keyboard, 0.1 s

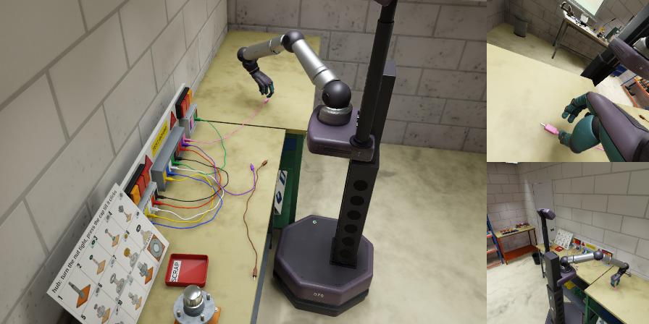R 121 1151 2038, 6 99 8, 82 0 -58, 22, tips 14 28 124, 24 66 125, 6 65 125, -10 40 66, -22 39 60. Base. Camera 2070, 0 62 78, 100 0 0

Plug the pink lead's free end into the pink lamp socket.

> f6 w2
